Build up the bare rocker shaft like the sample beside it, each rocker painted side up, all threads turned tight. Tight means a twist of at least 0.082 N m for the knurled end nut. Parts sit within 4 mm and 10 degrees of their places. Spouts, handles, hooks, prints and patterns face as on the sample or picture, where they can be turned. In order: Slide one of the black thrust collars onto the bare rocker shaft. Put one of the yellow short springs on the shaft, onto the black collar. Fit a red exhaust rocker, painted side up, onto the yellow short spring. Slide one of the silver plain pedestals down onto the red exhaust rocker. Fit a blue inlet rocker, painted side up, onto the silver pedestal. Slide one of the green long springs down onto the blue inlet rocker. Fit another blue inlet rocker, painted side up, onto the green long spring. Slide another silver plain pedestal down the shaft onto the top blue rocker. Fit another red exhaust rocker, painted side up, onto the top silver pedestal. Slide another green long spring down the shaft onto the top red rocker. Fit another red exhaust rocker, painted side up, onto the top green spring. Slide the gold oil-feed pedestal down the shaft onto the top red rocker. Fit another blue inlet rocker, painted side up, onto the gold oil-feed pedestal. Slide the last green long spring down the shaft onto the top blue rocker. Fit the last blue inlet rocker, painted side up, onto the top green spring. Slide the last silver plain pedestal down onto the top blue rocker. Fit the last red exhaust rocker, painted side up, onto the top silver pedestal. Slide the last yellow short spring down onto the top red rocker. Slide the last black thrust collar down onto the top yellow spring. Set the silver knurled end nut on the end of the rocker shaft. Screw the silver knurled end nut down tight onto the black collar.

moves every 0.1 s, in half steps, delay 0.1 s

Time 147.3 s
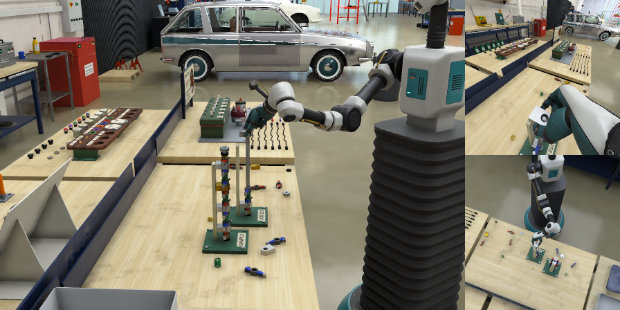C519 R515624679447585494489500599016t515524624i515566625m506545563r490542556l478542551e609614690

R504572498
R504590500
R504604500
R503610501
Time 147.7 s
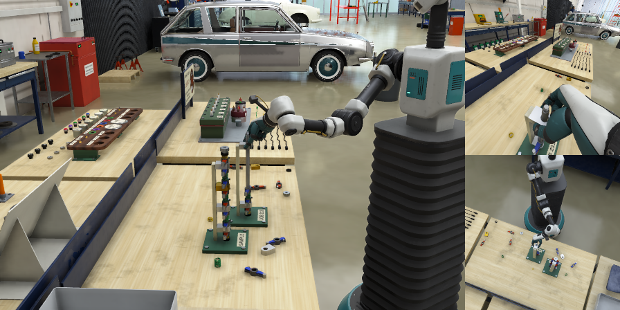C519 R515638679447585494489500599016t515524624i515566625m506545563r490542556l478542551e612619691

R504612498
R504606500
R504596498
R504580500
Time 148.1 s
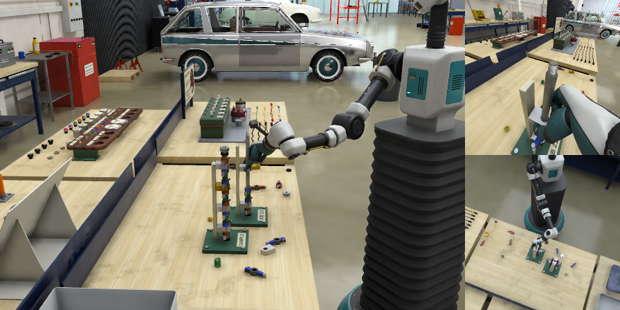C519 R515660679447585494489500599016t515524624i515566625m506545563r490542556l478542551e614623694

R504564498
R504542500
R504524498
R504510500
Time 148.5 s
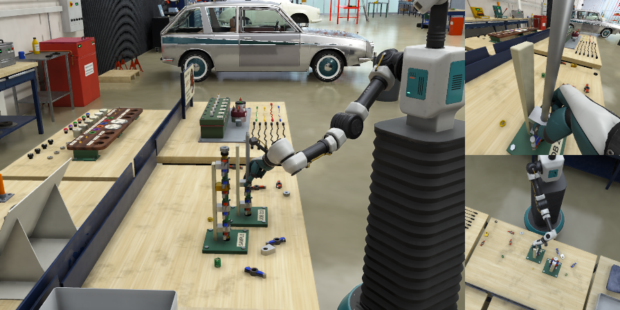C519 R515674679447585494489500599016t515524624i515566625m506545563r490542556l478542551e613622694

hold
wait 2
Rt501513497i502486496r500501500
Rt501505499i501495499
Rt500499500i500501500r500499500
